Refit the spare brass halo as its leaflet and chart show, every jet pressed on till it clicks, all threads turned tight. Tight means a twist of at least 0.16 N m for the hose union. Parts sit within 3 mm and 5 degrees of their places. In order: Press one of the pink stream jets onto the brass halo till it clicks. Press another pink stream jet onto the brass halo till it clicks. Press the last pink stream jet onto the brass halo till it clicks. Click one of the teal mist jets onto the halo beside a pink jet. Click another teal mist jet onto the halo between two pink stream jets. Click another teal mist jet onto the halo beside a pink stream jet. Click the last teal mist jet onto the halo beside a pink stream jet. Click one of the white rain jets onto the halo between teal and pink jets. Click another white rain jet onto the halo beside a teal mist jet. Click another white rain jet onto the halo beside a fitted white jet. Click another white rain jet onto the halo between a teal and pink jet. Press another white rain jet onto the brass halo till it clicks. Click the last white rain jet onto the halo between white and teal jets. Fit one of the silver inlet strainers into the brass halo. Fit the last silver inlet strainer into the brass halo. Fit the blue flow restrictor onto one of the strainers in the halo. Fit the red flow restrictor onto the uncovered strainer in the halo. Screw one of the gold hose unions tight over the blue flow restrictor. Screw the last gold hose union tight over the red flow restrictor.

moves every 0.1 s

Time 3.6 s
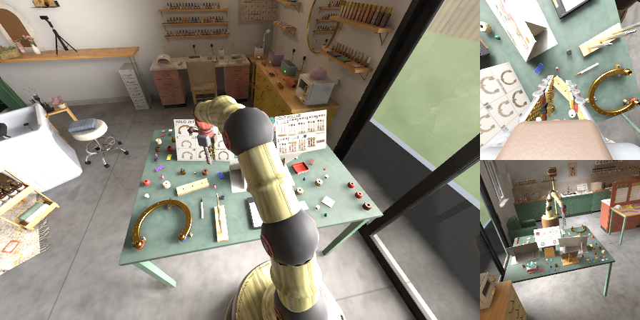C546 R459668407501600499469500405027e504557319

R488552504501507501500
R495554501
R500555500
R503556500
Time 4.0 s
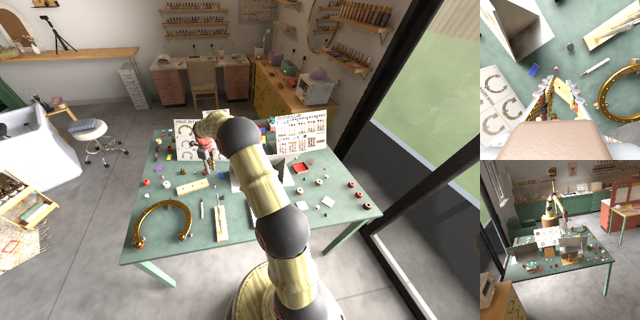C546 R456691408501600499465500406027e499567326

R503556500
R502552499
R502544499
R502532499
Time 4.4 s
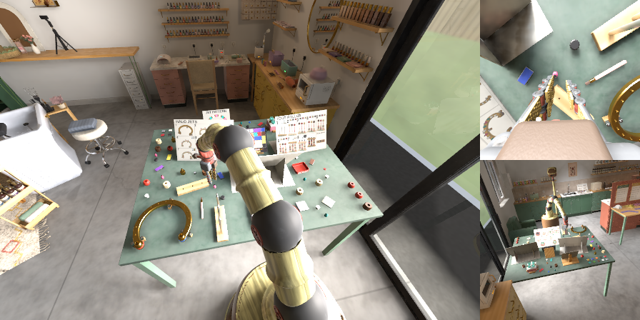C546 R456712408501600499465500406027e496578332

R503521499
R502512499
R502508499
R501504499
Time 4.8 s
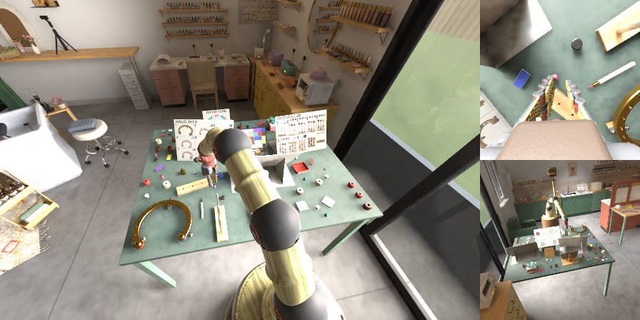C546 R456718408500600500465500406027e495582335

hold
hold
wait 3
R503497499
R503496499
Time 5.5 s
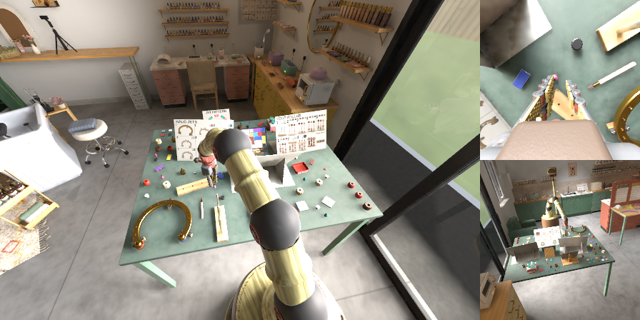C546 R456718407500600500465500406027e495582335

hold
hold
hold
R502503504500504500500
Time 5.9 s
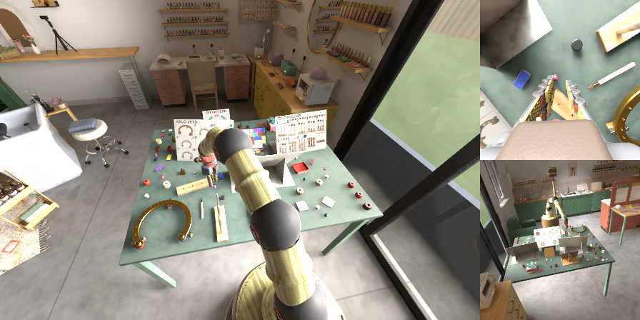C546 R456718407500600500465500406027e495582335

R504509509500508500500
R504515509500508500500
R503518506500505501500
R502518502501503501500
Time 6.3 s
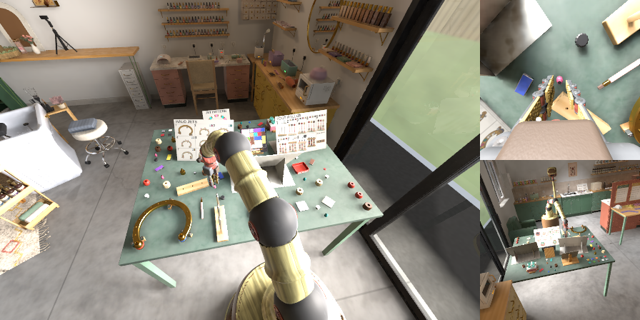C546 R457725411500600500456500410027e495587338

R502517500
R501512499
R501507499500500500500
hold
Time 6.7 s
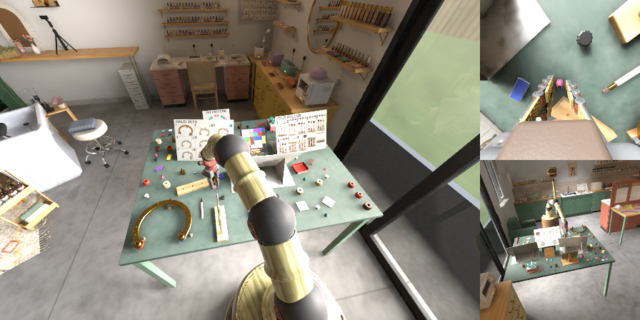C546 R457730411500600500455500411027e494591340

hold
R501498500
hold
R501498500500500500473
hold
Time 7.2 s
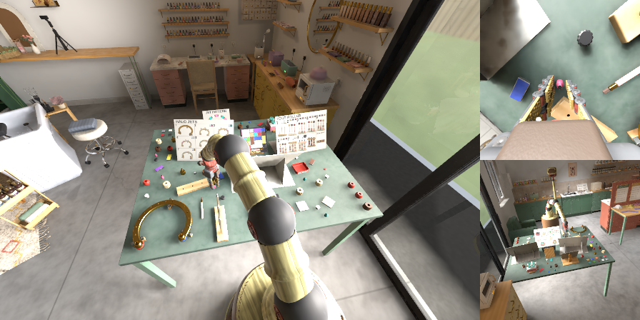C546 R457730411500600500455500411027e494591340

R502498499
hold
hold
hold
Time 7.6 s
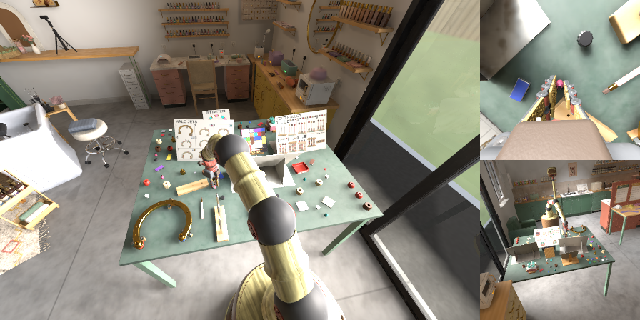C546 R458730411500600500455500411015e494591340

hold
hold
hold
hold
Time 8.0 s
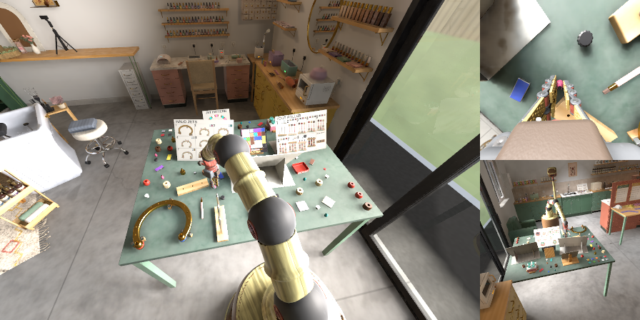C546 R458730411500600500455500411014e494591340

R501497500
R501487499
R501475499
R501463499
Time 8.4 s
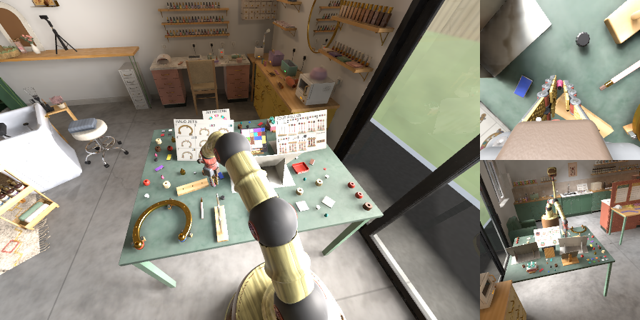C546 R458726411500600500455500411014e495588338

R502457499
R502451499
R503448496
R505447491
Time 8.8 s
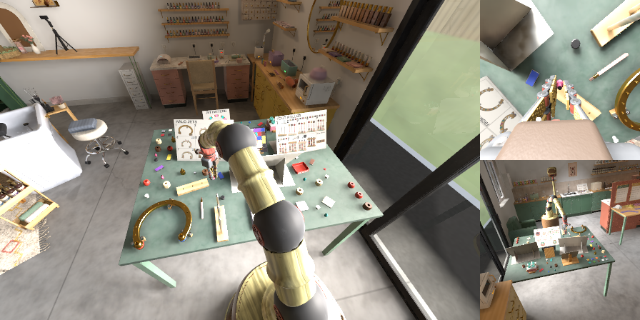C546 R458704410500600501455501411014e497576332

R509447485500499500500
R512450479
R515452474499499500500
R516454472499498500500
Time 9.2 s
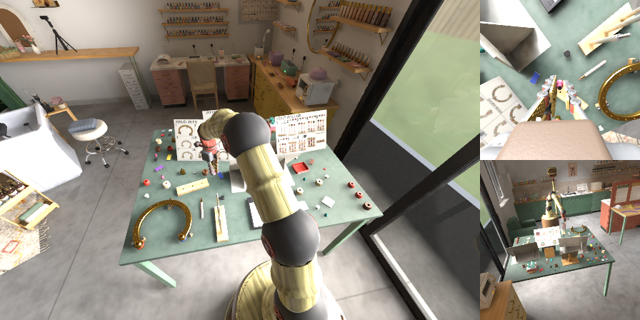C546 R462686403500600501456501410014e503561321

R516455473
R516456473499499499500
R516456474499499499500
R514462477
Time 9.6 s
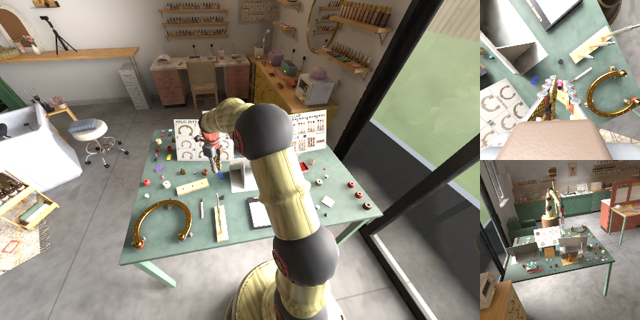C546 R468668392500600501458501409014e510549307

R511470482499499500500
R508481488
R505489494
R503495497
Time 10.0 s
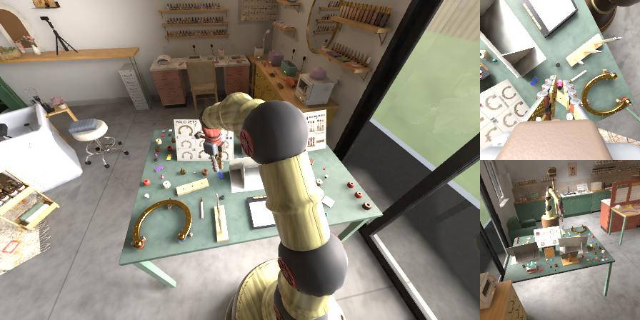C546 R471659387500600501459500409014e513544301

hold
hold
hold
hold
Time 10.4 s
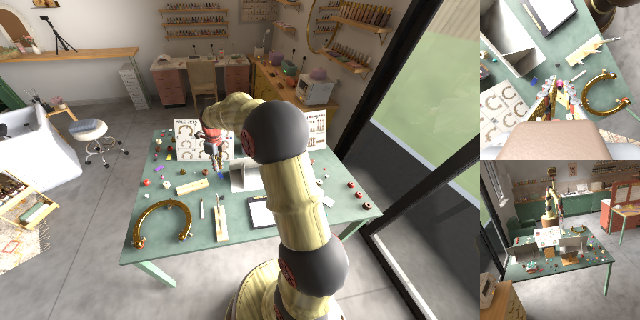C546 R471659386500600500459500409014e514544300

B499503499
B498507497
B497511496
B496515494
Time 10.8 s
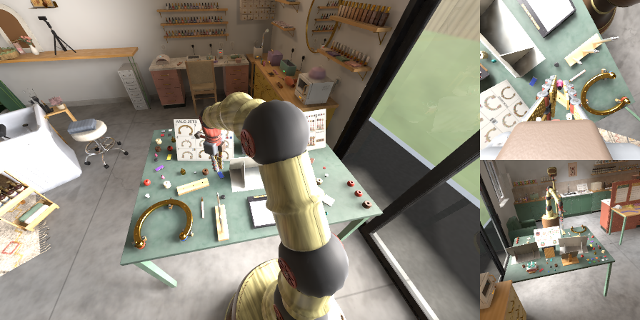C546 R471659386500600500459500409014e514544300

B495518493
B494522492
B494525491
B493529489
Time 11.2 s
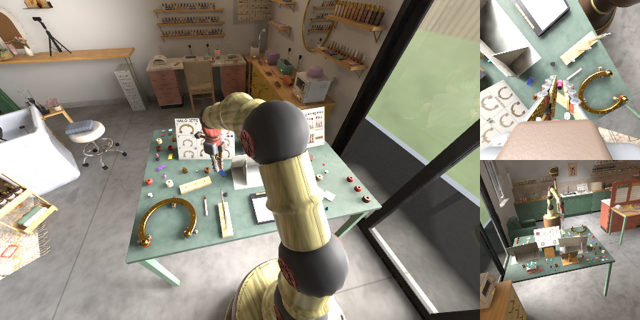C546 R471659386500600500459500409014e514544301

B492532487
B491535486
B490538485
B489541484
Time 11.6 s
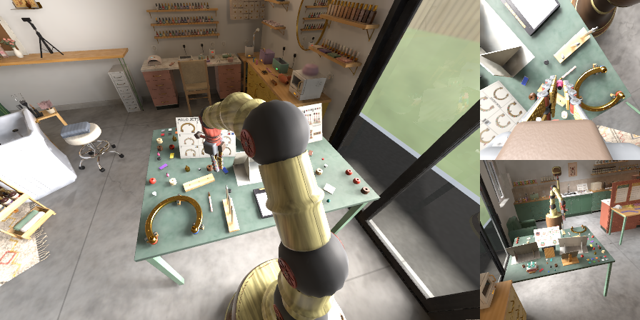C546 R471659386500600500459500409014e513544300

B489544483
B488547482
B487550481
B487552480
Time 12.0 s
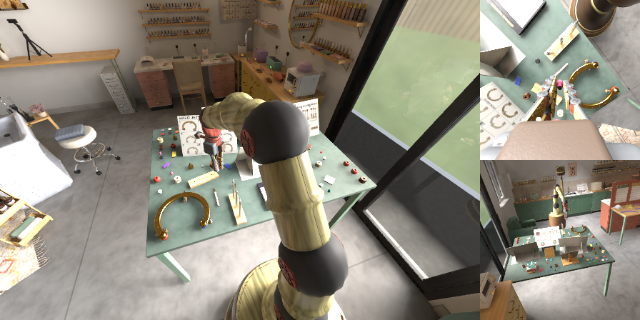C546 R471659386500600500459500409014e515544302

B487553480
B486555479
B485557478
B485559477
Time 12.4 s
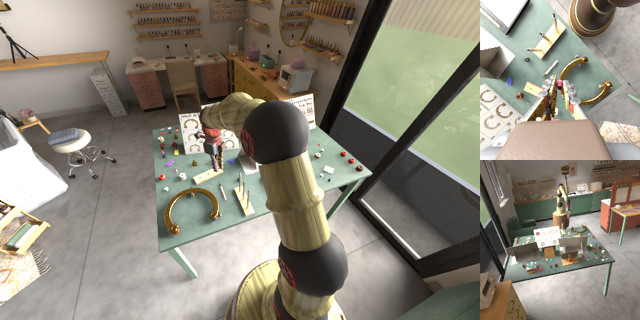C546 R471659386500600500459500409014e515544302

B485560477
B485562476
B485562476
B484563476
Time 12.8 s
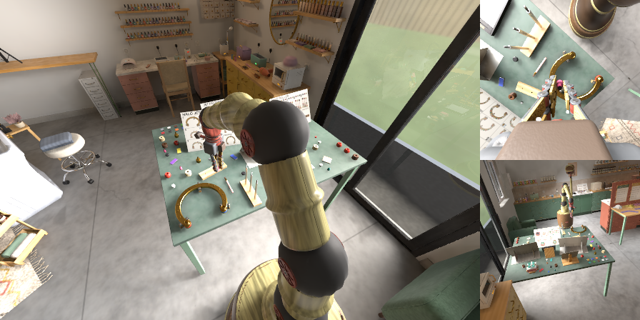C546 R471659386500600500459500409014e516544303

B484563476
B484564476
B485563476
B485563475
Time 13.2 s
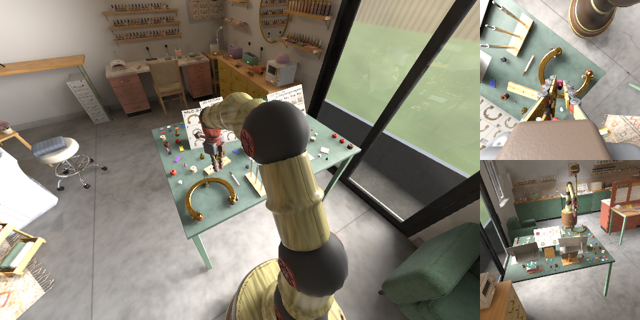C546 R471659386500600500459500409014e513544301

B485563475
B484562476
B484561477
B485560477
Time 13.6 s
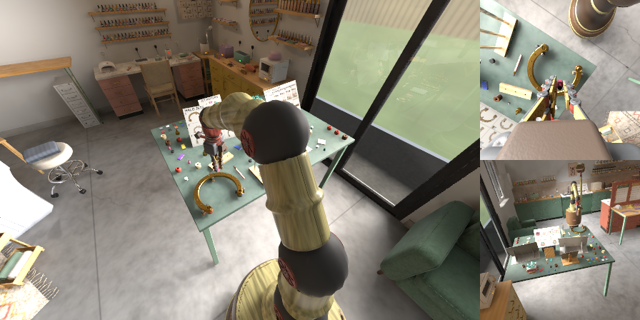C546 R471659386500600500459500409014e514544301

B486558478
B486556478
B486555479
B486553479
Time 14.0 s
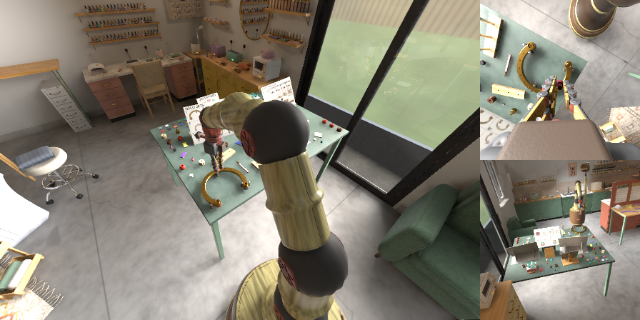C546 R471659386500600500459500409014e515544302

B487551480
B488549481
B489546483
B489543484
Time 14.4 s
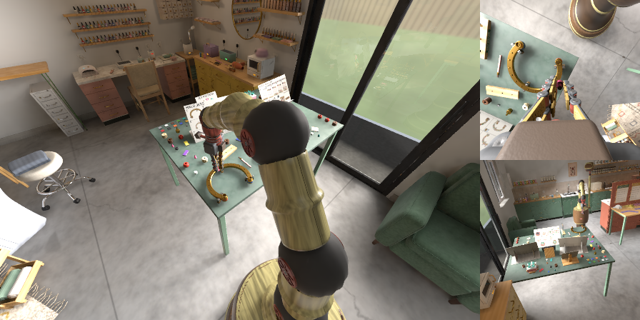C546 R471659387500600500459500409014e515544302

B489540485
B490538485
B491534486
B492531488
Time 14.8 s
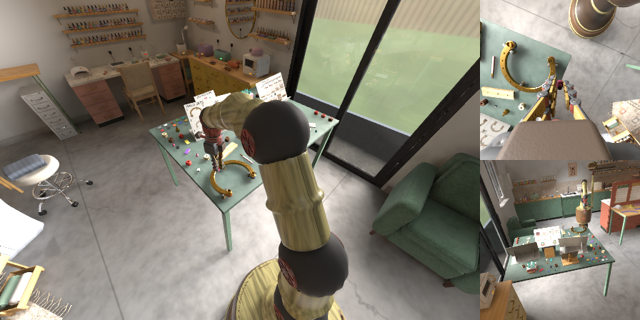C546 R471659387500600501459500409014e515544302

B493528490
B494524491
B495520492
B496517493
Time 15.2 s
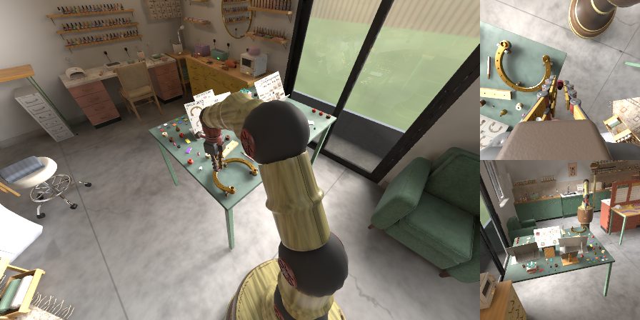C546 R471659387500600500459500409014e514544301

B496514495
B497510496
B498506498
hold
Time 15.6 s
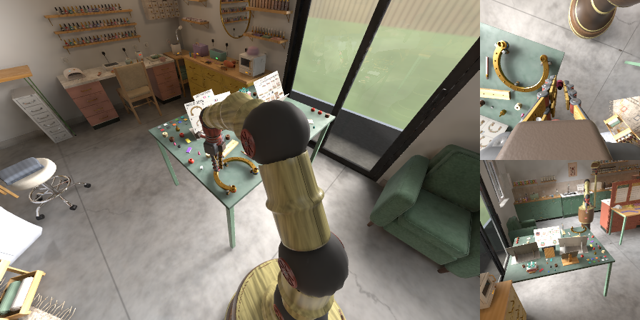C546 R471659387500600501459501409014e514544301

hold
hold
B500502499
B502506495
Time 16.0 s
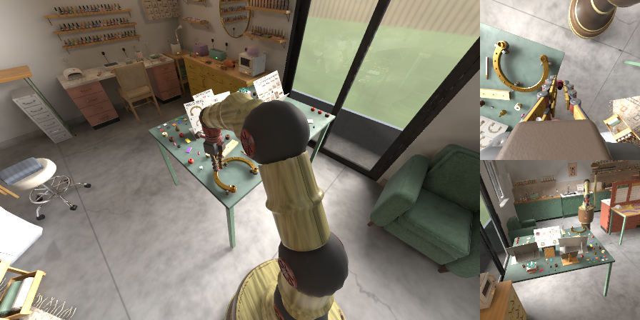C546 R470659386500600500459500409014e513544300

B504511490
B506516485
B508522480
B510528474
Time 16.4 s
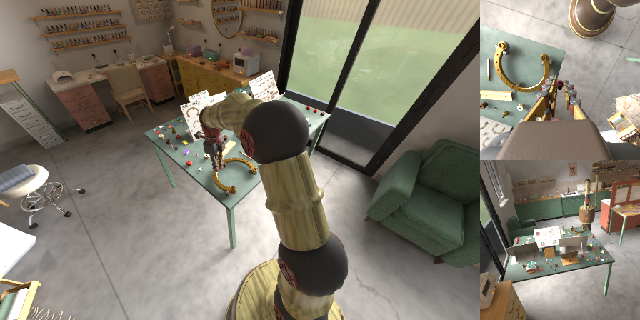C546 R470659386500600500459500409014e514544301

B512533470
B514538466
B516543461
B518547457
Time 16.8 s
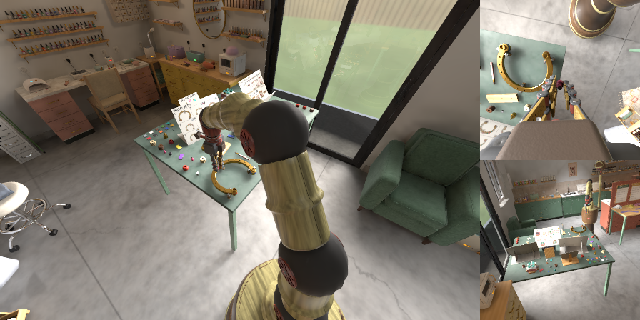C546 R470659387500600500459500409014e513544301

B520551453
B522555450
B523559446
B524561444
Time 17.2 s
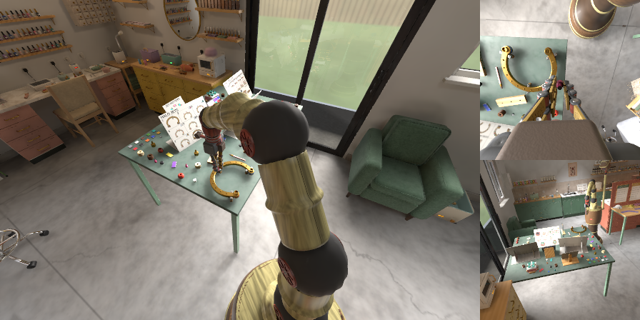C546 R470659387500600500459500409014e513544301

B525564441
B526566439
B527568438
B528569437
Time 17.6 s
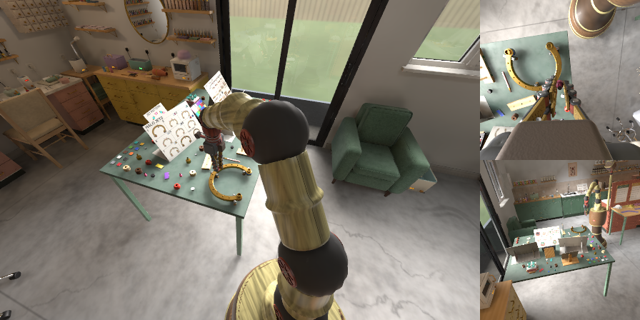C546 R470659387500600500459500409014e513544301

B529571435
B529571434
B529571435
B528570436
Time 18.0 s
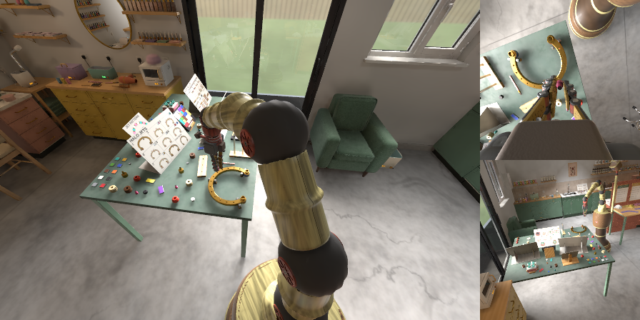C546 R471659387500600500459500409014e516544301

B528570436
B528569437
B527567438
B526564440
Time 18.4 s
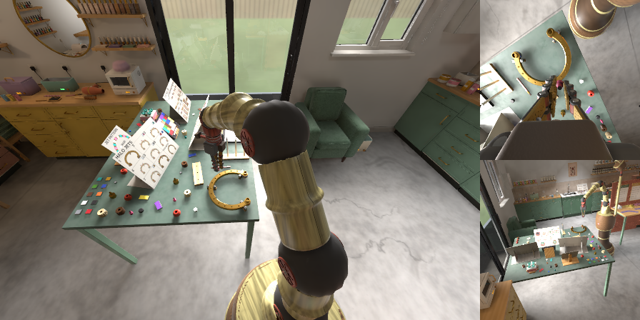C546 R471659387500600500459500409014e516544301

B524562443
B523559446
B522556449
B520552452
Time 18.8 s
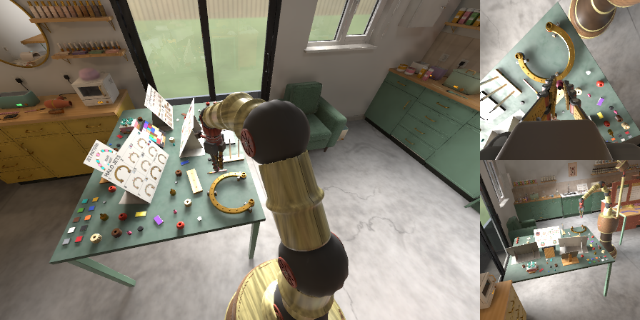C546 R471659387500600500459500409014e516544301

B518548456
B517544460
B515540464
B513535469
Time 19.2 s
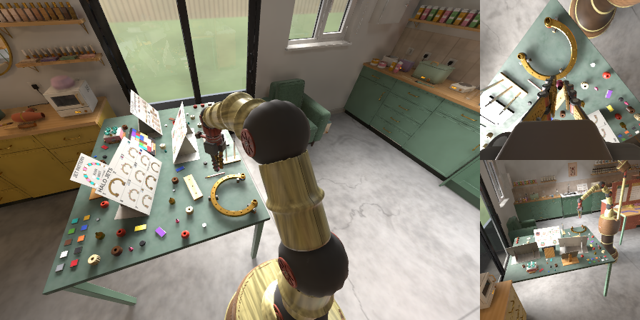C546 R471659386500600500459500409014e516544300

B511529474
B509524478
B506518483
B504513488
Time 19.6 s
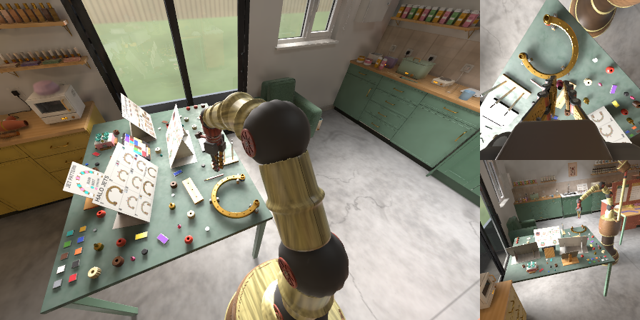C546 R472659386500600500459500409014e515544300

B502507494
hold
hold
hold
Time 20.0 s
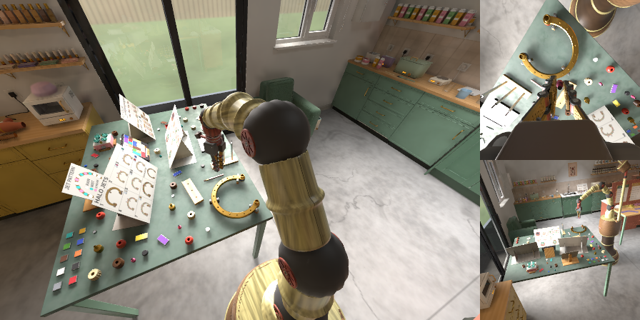C546 R471659386500600500459500409014e514544300

hold
hold
R506509493
R512520486
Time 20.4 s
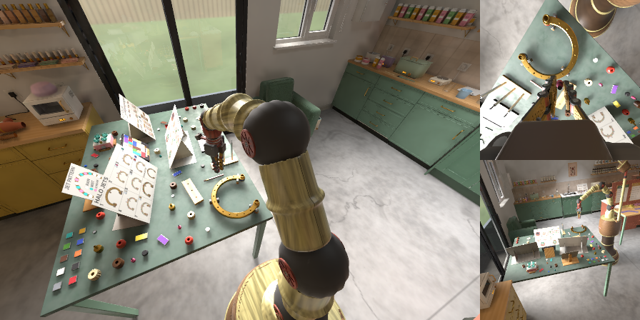C546 R472662385500600500459500409014e514544300

R518530478
R520535475500501500500
R521540472
R520540473
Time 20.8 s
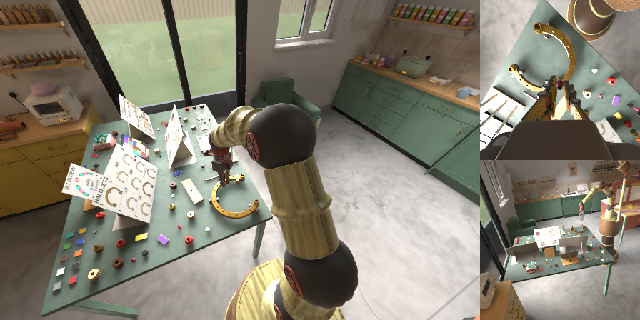C546 R479677375500600500458500409014e515544298

R521540473
R521540473500501500500
R521540472
R520539475
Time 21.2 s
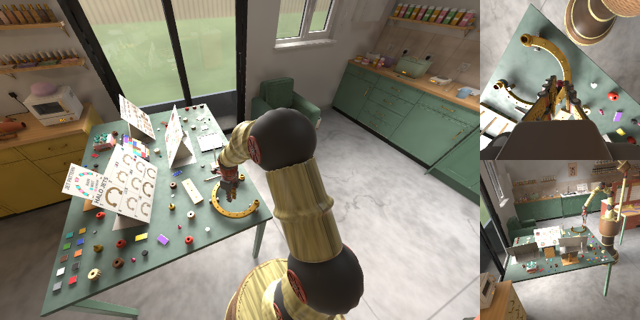C546 R488695363500600500457500410014e516547299

R514536483
R507531491
R502523497
R501515499
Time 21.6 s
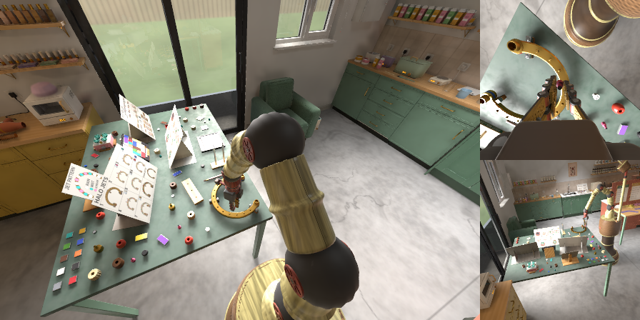C546 R490708360500600500457500410014e515552304

R501508499
R502504499
hold
R501500500
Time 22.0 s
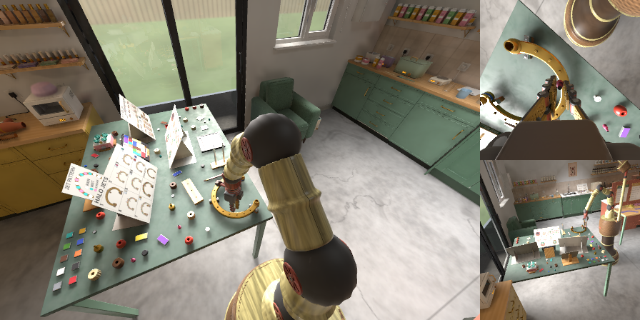C546 R490710360500600500457500410014e514553306

hold
R501499499
hold
hold
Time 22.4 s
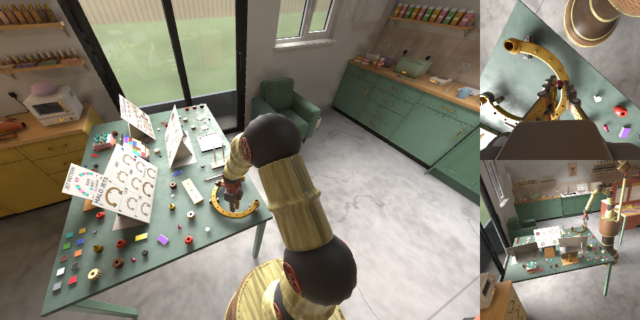C546 R490710360500600500457500410014e514553306

hold
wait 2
R495505499
R489511497
R487515496
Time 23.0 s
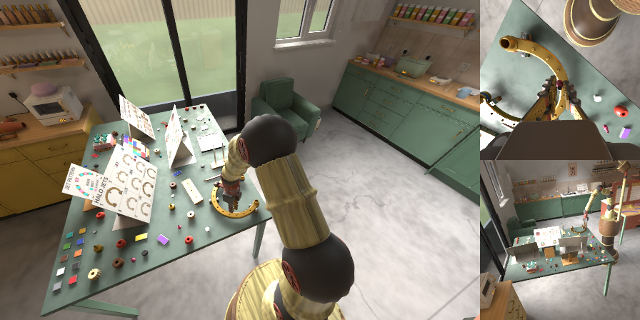C546 R488713360500600500457500410014e511555308

R489513498
R493511498
R498509498
R501507499
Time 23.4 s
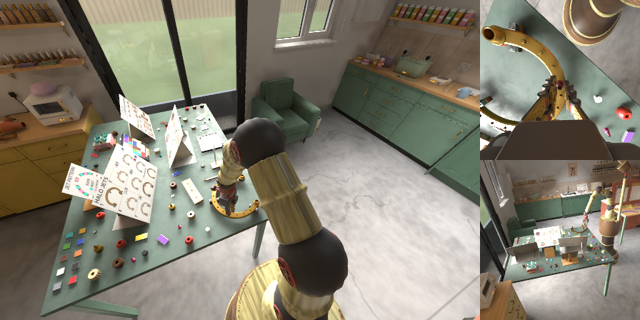C546 R484718359500600500457500410014e509558311

R502507500
R502509499
R502512499
R502514499
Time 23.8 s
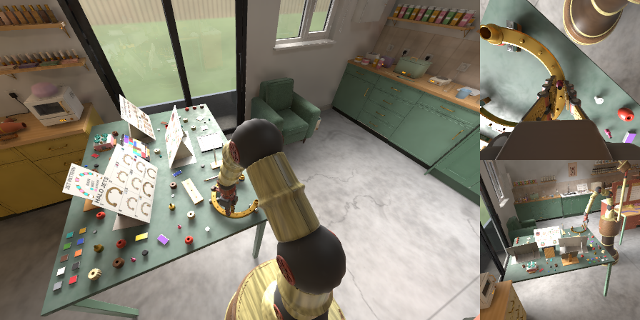C546 R484720360500600501457501410014e507560313

R502516499
R501499500500500500500
hold
hold
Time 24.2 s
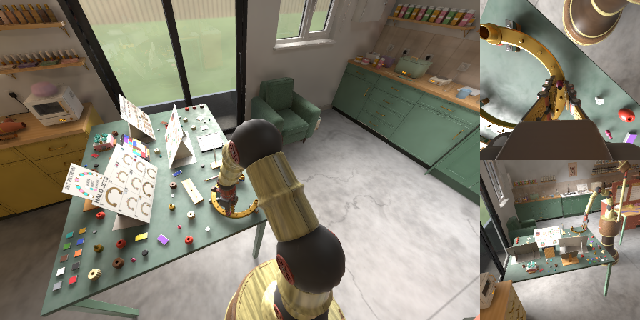C546 R484720359500600500457500410014e508560313

hold
hold
R502495500
R502491500
R502490500
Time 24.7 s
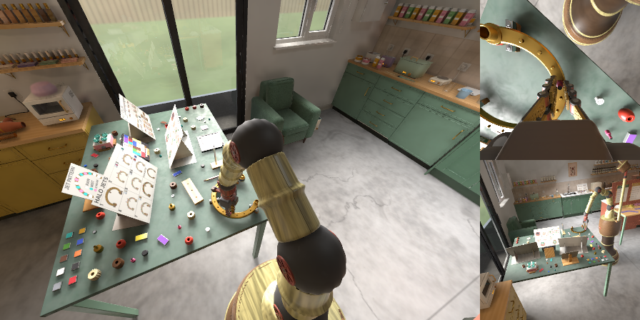C546 R485720358500600500457500410014e509560311

hold
R502492500
R502495500
R502498500
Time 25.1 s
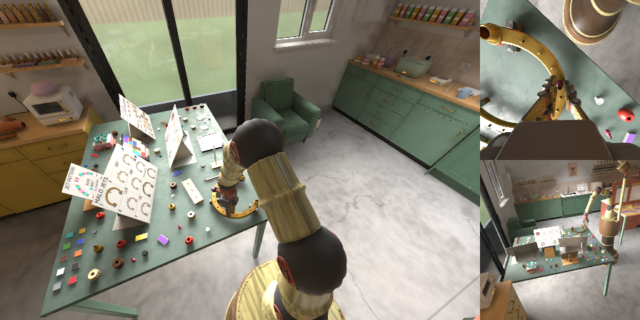C546 R485720359500600500457500410014e509559311

R502500500
R502504500
R502507500
R502511500
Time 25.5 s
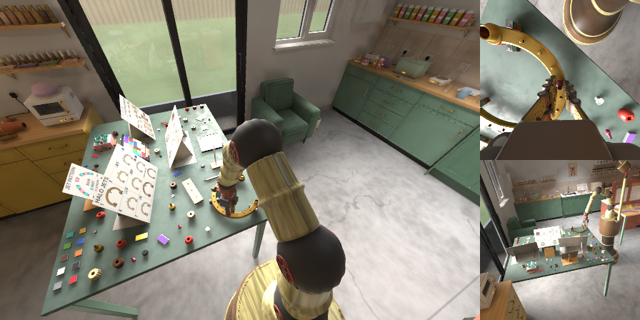C546 R484721360500600501457500410014e508560313

R502514500
R502516500
R502518500
R502519500
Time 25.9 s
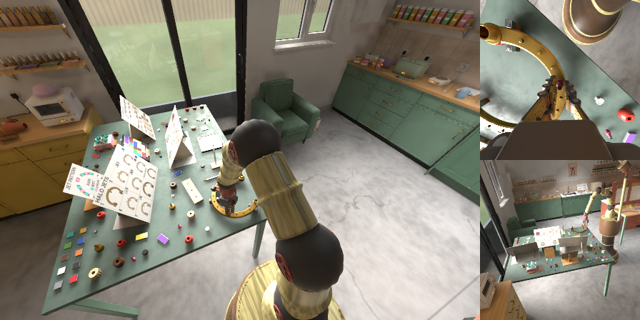C546 R483721361499600500457500410014e506561316

R502518500
R502513500
R502507500
R502503500
